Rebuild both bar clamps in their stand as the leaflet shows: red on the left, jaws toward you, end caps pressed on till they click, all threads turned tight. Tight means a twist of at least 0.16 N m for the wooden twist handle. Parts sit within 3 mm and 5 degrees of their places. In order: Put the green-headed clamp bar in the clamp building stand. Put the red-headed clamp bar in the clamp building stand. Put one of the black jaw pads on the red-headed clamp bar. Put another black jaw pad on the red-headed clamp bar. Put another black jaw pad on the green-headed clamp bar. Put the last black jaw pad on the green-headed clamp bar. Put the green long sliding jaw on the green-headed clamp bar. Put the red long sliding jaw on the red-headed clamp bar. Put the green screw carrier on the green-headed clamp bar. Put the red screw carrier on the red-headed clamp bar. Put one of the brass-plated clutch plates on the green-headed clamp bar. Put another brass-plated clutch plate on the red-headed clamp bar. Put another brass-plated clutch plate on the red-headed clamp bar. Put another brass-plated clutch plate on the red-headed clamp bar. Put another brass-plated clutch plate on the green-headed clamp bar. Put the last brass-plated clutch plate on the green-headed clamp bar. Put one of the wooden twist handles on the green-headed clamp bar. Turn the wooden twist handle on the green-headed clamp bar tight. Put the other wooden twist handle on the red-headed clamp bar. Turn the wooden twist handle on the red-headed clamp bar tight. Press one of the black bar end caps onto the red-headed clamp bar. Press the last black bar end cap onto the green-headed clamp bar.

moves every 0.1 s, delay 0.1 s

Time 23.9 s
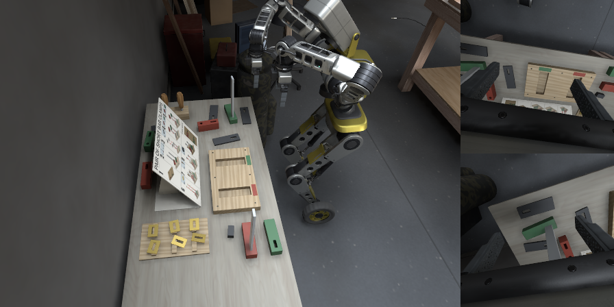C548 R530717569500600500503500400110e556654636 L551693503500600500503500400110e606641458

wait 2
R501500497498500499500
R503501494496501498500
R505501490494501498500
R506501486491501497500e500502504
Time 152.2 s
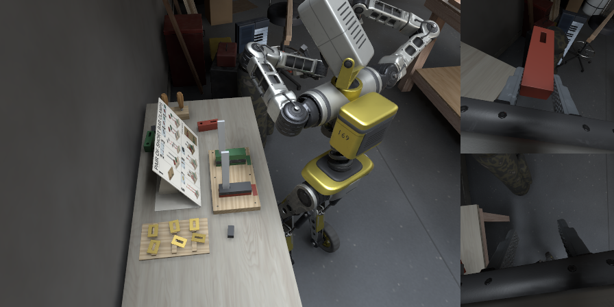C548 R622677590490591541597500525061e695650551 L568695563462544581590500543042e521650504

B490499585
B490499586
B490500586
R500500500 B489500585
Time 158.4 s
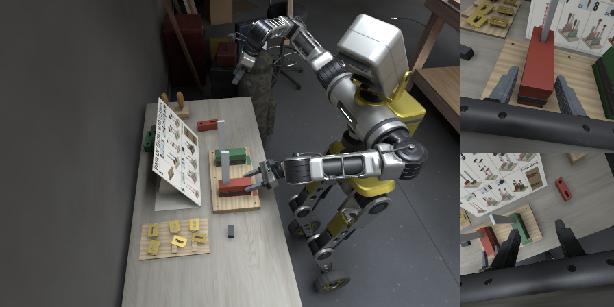C548 R505677513458591504509500600054e566652568 L515756442411545491490500599057e552681398

hold
Re496509500
hold
Re495509499
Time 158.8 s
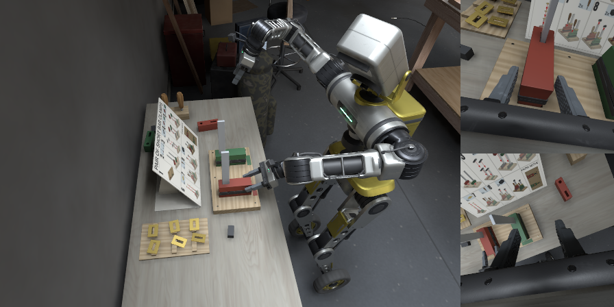C548 R505677513457590504509500600054e564656568 L515757442411545491490500599057e552681398

hold
Re495509499
hold
Re494509498
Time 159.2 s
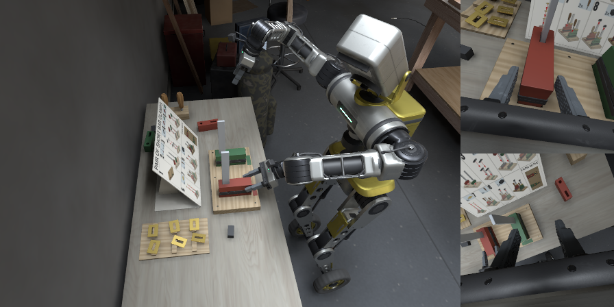C548 R505677514458590504509500600054e562659568 L515757442411545491490500599057e552681398

hold
Re494509498
Re493510497
Re493510497
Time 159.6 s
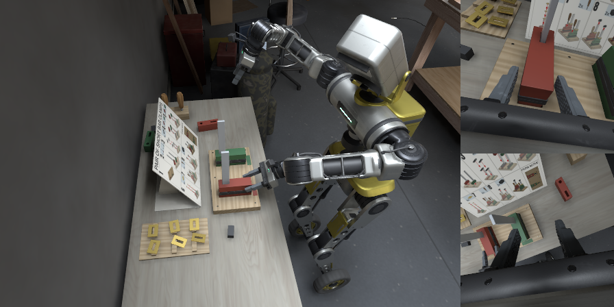C548 R505677514458590504509500600054e560662567 L515756442411545491490500599057e552681398

Re493509497
Re493511496 Le500500501
Re493513494
Re492513494
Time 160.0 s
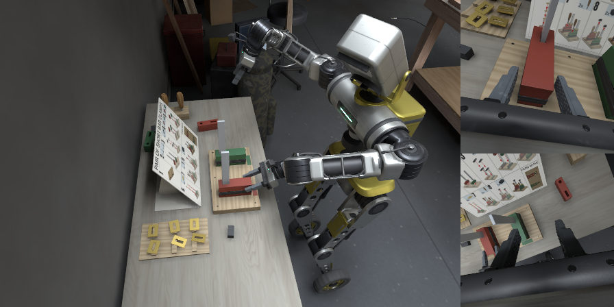C548 R505677513458591504509500600054e557667565 L515757442411545491490500599057e552681398

R496499501499501502500 L504497500
R488496503497503506500 L510491501
R477492506493506512500 L516484502
R465488509488509519500 L520478502
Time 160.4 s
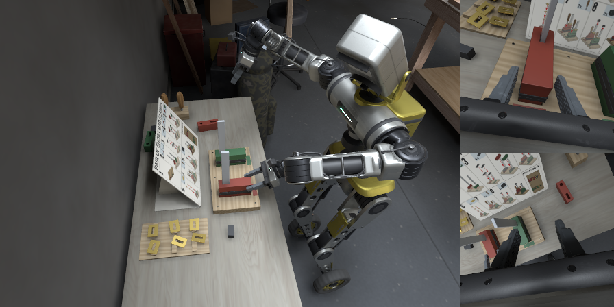C548 R503677514454589503511503599054e556670564 L517755442411545491490500599057e552680398

R457482514486510524500 L511471496500499499500
R455474519485510527500 L492466486500498497500
R458467523486509528500 L479464476500496495500
R462462527488507529500 L479463470501495494500
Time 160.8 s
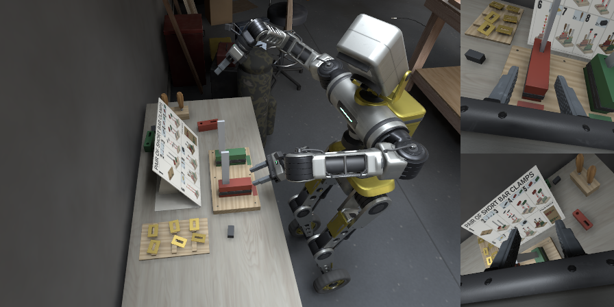C548 R486669520428569496520526594054e566668570 L520743440412547490489501599057e551672393

R469458530489505530500 L484464465501495494500e508460461
R476454532491504530500 L489466461501495494500e513461459
R484451533494503530500 L493468458502494493500e518465457
R490451534497501529500 L496470456502493492500e523467455
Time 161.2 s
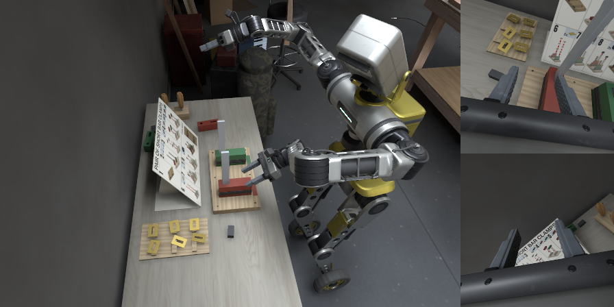C548 R472652533405532495511548587054e579661574 L513727425418555484481501598057e554655376

R499450533500498528500 L499471455502493492500e527471458
R506450532503497528500 L503472455502493491500e532473458
R515452529507494527500 L506472454503493491500e536477460
R523456525513491525500 L508473454503493491500e539481462
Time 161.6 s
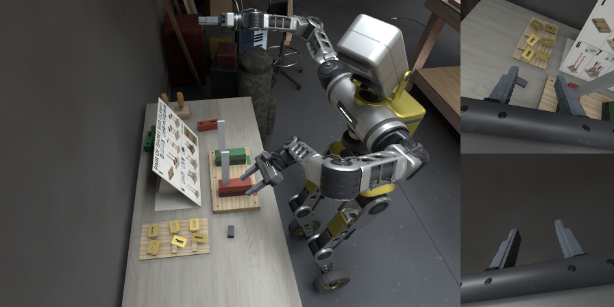C548 R471630547401490493489548587054e590657576 L512715406427565478472500596057e565642357

R530466522519489521500 L510474454503493492500e541485466
R535481519524488515500 L513475454503493492500e543488469
R537499517527487506500e532483496 L515475454503493491500
R536516517529488496500e532473492 L517474455503493492500
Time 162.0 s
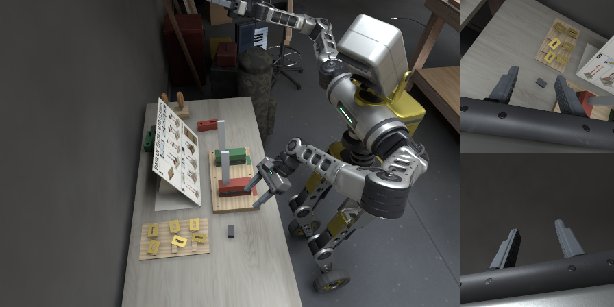C548 R483616557410466472464517592054e601658576 L517703386439575475462500593057e584635341

R533530521527491488500e529469489 L518474456503493492500
R531537525523494483500e522469488 L520475457504493492500
R530538528519497480500e518470487 L522475457504494493500
R530538530516500478500e514471486 L524475458503494494500
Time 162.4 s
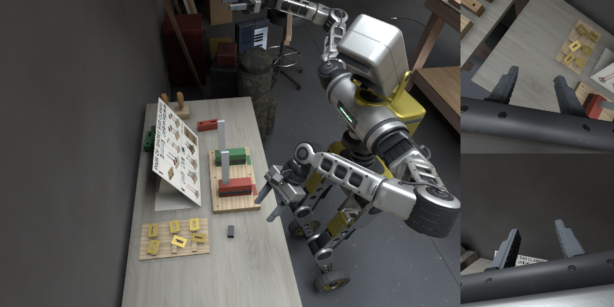C548 R498627566413494451452488587054e613646572 L524692367451583474453500588057e602635331

R531537532513502477500 L527476460503495494500
R532534534510504477500 L530477462503495494500
R534531535509505477500 L533481466502496495500
R537529535507506477500 L535485471501496496500
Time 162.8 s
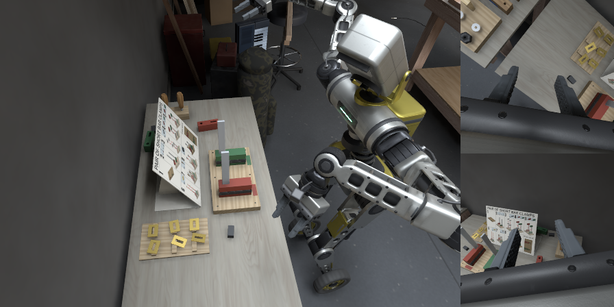C548 R512643580416533456450488586054e618635566 L536681349460588476447499585057e619641325

R538525533505508478500 L533490479501497497500
R538522530504508479500 L527495488
R532517525503507482500 L517499495500499499500
R522512518502505488500
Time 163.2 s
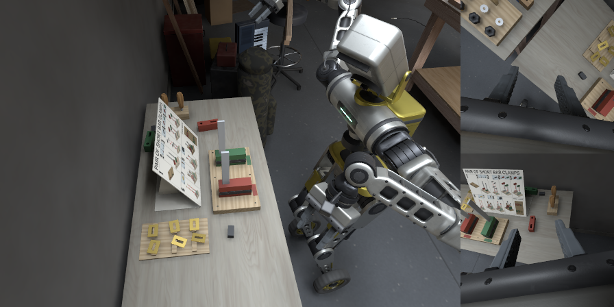C548 R529654594428562468457497590054e619627561 L550677340464590477444499583057e630650322

R512507510501503493500e497493496 L501500500
R505503504e497495497
hold
hold
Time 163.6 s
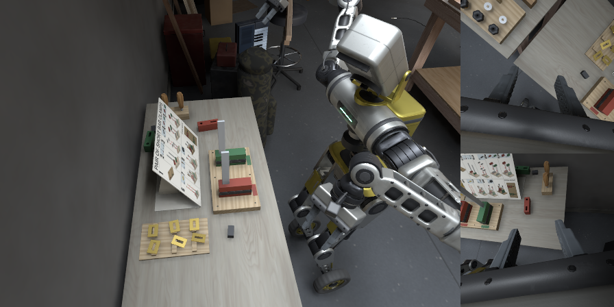C548 R535658600435571472461500592054e618624560 L552677340465591476443499582057e632651322

hold
B500500502
B501500506
B502500513
B503500520
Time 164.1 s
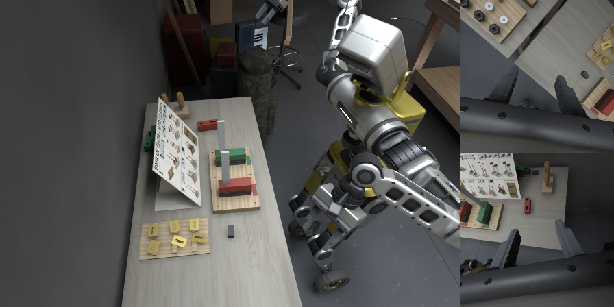C548 R534658599435571472460500592054e617624559 L552677339465591476443499582057e632651322

R499500499 B504500527
L500500499 B505500533
B506500539
R499500500 B507500545
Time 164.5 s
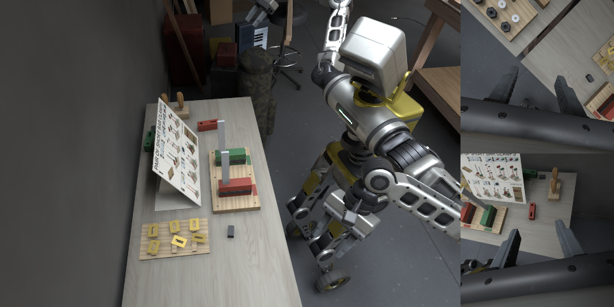C548 R521658591437571467453500588054e607624558 L560677334467591473437499577057e641651323

L501500500 B508501550
B509501556
R500500499 L500500500500499500500 B510501561
L500500500 B511500566
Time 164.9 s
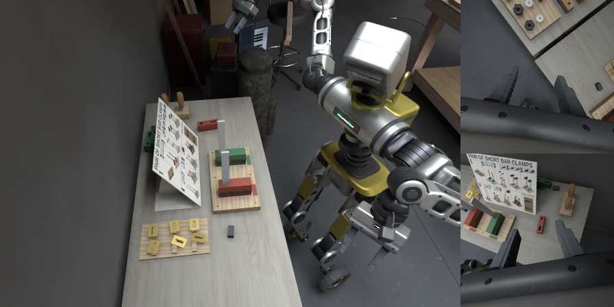C548 R498658573443571458441500581054e588624553 L575677324471591469426499567057e657652326

B511500570
B511501573
R500499499 B512501576
R500499499 L501500499 B513501579
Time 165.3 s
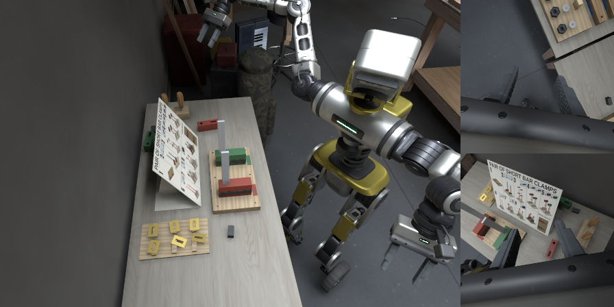C548 R471658543453571447425500566054e563624542 L598676315479591463413499549057e678651334

B513501582
B513501583
B513501584
B513501585
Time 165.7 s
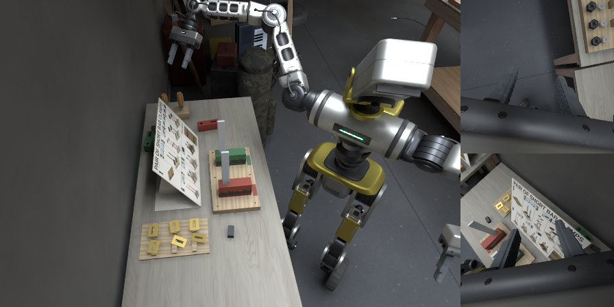C548 R448658500467571437411500546054e537624522 L627676311488591459404499527057e700652348

L500501500 B513501585
B513501584
B513501583
B513501581
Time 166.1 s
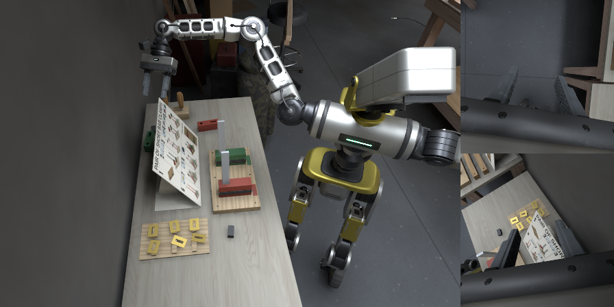C548 R436658452484571431402500522054e517624496 L657677315499591458400499501057e718652369

B513501579
B512501576
B511501573
B511501569
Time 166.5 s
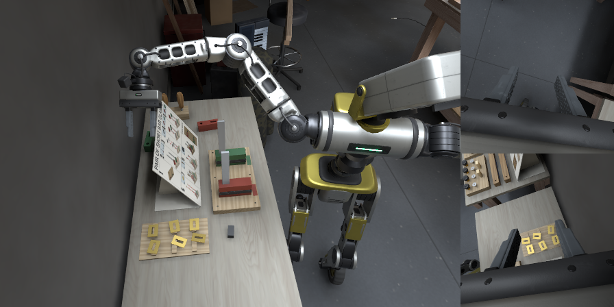C548 R437658405501571429400500498054e504624467 L684677325509591459403499477057e730652392

B510500565
B509500561
B509500556
B508501550
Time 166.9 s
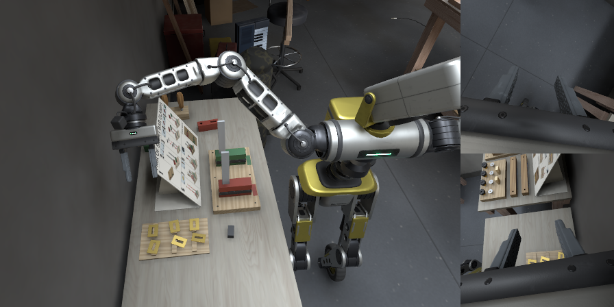C548 R445658368515571431402500478054e499624442 L704677338517591461409499458057e735652413

R500500501 L500500499 B507501544
B506500538
L499500500 B505500532
B504500526
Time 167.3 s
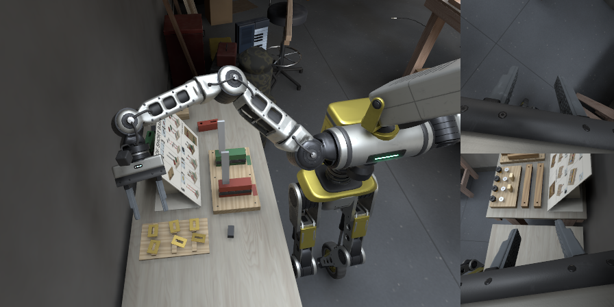C548 R456658344525571434406500465054e499624424 L716677349522591464416499446057e737652428

B503500520
L500500500 B502500513
R499500501 L499499499
hold
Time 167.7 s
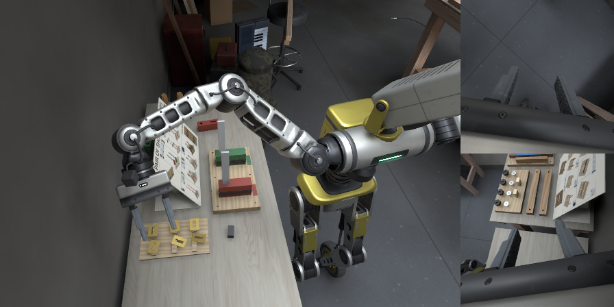C548 R461658333529571435409500459054e499624416 L721677355525591465419499441057e737651435

R499500501 L500500500
hold
hold
hold
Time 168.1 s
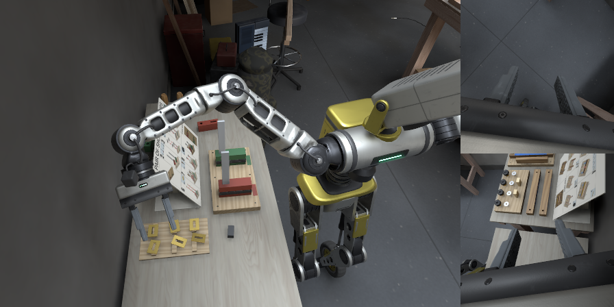C548 R461658333529571435409500459054e499624416 L720677354525591466419499441057e737651434

B497500499
B489500495
B480500491
B471500488
B463501485
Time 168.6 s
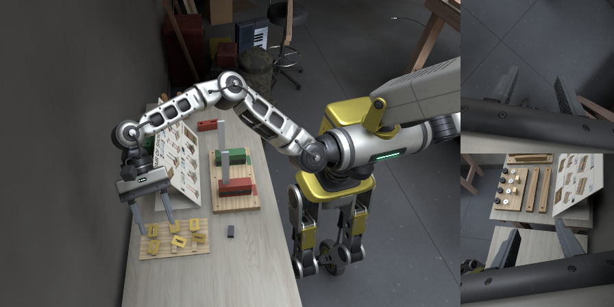C548 R459658339528571435408500460054e498624422 L718677357524591465419500442057e735651437

B455501481
B448501478
R499499502 L499499501 B443501476
R499500502 B438501474
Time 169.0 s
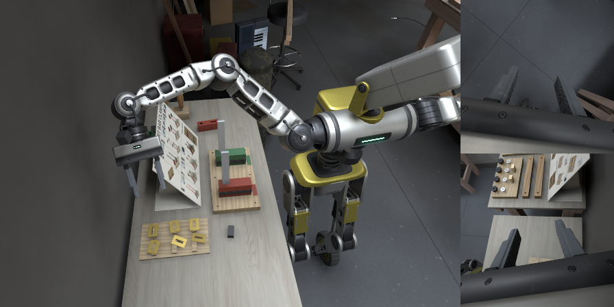C548 R450658365524571434406500466054e493624446 L710677369522591464416500447057e731651448

B435502472
B432502471
B430502470
B430502470
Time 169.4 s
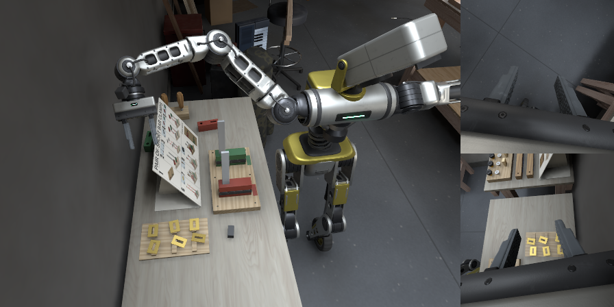C548 R439658406519571432404500473054e489624482 L698677388519591462411500454057e726651465

L500500500 B431502471
B434502472
B437502473
B441501475
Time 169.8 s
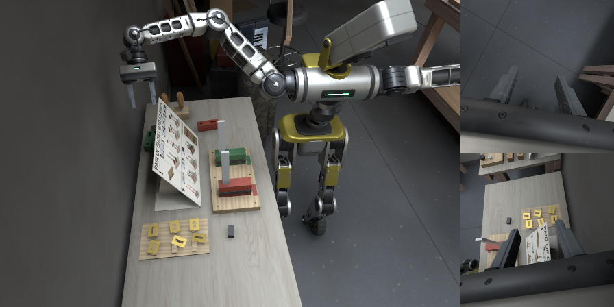C548 R431658451513570430402500482054e488624522 L688677409516591461408500462057e723651483

B446501477
B453501480
B461501483
R501500497 L501501499 B468500486
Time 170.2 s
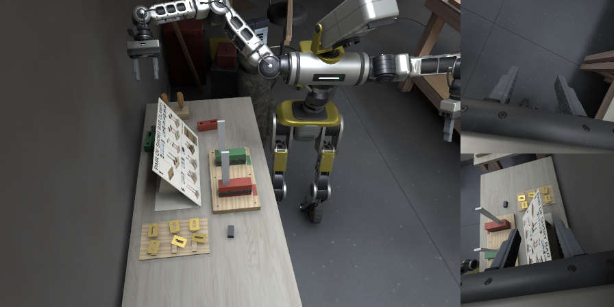C548 R427658487508570429401500489054e489624553 L681676427513590459405500468057e721651498

B476500490
B485500494
R500500499
hold
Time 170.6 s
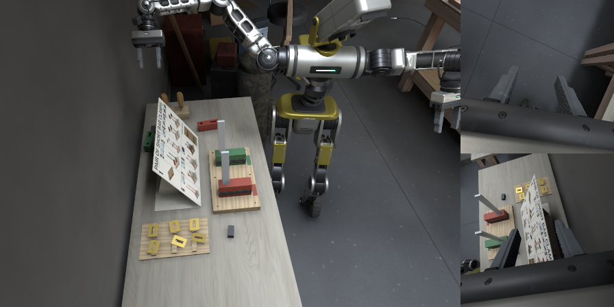C548 R427658503505570429400500492054e491624567 L678676436512590459404499472057e720651505

hold
hold
hold
hold
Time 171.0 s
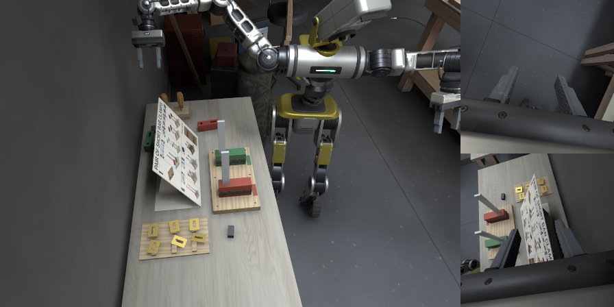C548 R427658502505571429400500492054e491624567 L678677435512591459404499472057e720651505

hold
hold
R500503500e500504500 L500503500e500504500
R500510500e500510500 L500510500e500510500
R500516500e500516500 L500516500e500516500
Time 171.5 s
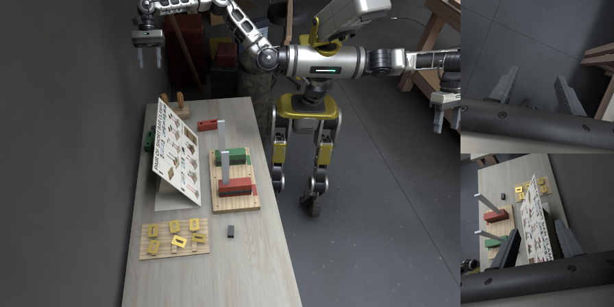C548 R427658502505571429400500492054e491624568 L678677435512591459404499472057e720652505

R500521500e500520501 L500521500e500520500
R500526500e500522502 L500526500e501523501
R500525500e500521501 L500525500e501522501
R500521500e500520500 L500521500e500521500
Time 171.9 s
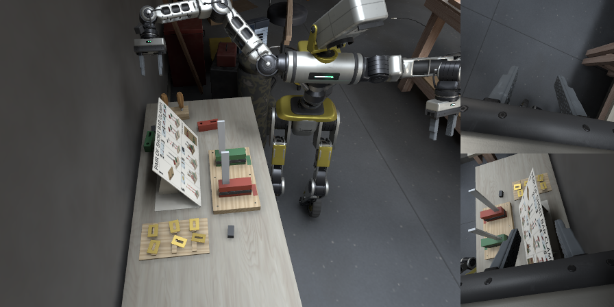C548 R427667502505571429400500492054e491633568 L678686435512591459404499472057e721660505

R500520500e500520500 L500519500e500520500
R500518500e500520500 L500519500e500519500
R500519500e500520500 L500519500e500519500
R500520500e500520500 L500519500e500520500
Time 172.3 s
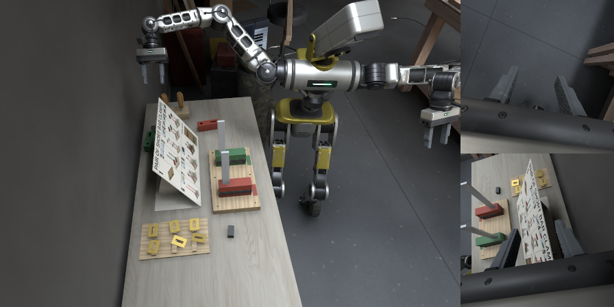C548 R427676502505571429400500492054e491641568 L678695435512591459404499472057e721669505

R500520500e500520499 L500519500e500520500
R500521500e500521500 L500522500e500521500
R500520500e500520500 L500521500e500521500
R500520500e500520500 L500519500e500520500
